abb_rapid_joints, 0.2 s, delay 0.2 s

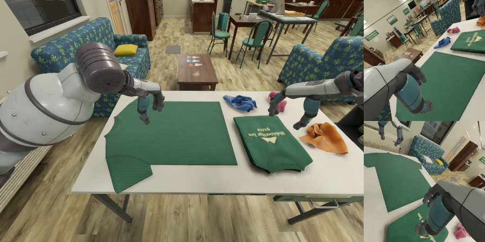R joints 41 75 -5 123 84 -72 -1, 580 -374 1074, 0 -1 -100, 81 59 -1, 64, tips 22 13 154, 30 99 155, 6 95 154. L joints 75 45 -42 131 53 -92 39, 610 111 1069, 1 0 -100, -91 42 -1, 57, tips 21 -19 153, 30 -96 155, 6 -96 154. Torso joints 472. Base. Head 0 45. Camera 202 0 1436, 71 0 -71, 0 -100 0
T_ROB_R: MoveAbsJ [41.1,74.5,-5.5,123.2,84.3,-71.5,-0.8], vmax, fine, tool0;
T_ROB_R: g_MoveTo 64.0;
T_ROB_R: Set_thumb [21.5,12.6,153.5];
T_ROB_R: Set_index [29.6,99.0,154.6];
T_ROB_R: Set_middle [5.9,95.1,154.5];
T_ROB_L: MoveAbsJ [74.9,45.0,-42.1,130.7,53.2,-92.3,39.1], vmax, fine, tool0;
T_ROB_L: g_MoveTo 56.8;
T_ROB_L: Set_thumb [21.3,-19.0,153.3];
T_ROB_L: Set_index [29.7,-96.2,154.9];
T_ROB_L: Set_middle [6.0,-96.2,154.5];
Set_torso [472.3];
Set_base [0.0,0.0,0.0];
Set_head [0.0,45.1];

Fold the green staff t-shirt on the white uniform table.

T_ROB_R: MoveAbsJ [45.6,67.8,-12.8,123.7,86.2,-74.1,-13.3], vmax, fine, tool0;
T_ROB_R: g_MoveTo 49.3;
T_ROB_R: Set_thumb [21.5,25.5,152.5];
T_ROB_R: Set_index [29.6,87.5,153.7];
T_ROB_R: Set_middle [5.9,90.3,153.5];
T_ROB_L: MoveAbsJ [64.9,54.9,-36.5,135.3,60.3,-82.0,27.0], vmax, fine, tool0;
T_ROB_L: g_MoveTo 49.1;
T_ROB_L: Set_thumb [21.7,-25.5,152.8];
T_ROB_L: Set_index [29.7,-91.0,154.4];
T_ROB_L: Set_middle [6.0,-94.2,154.5];
Set_torso [471.5];
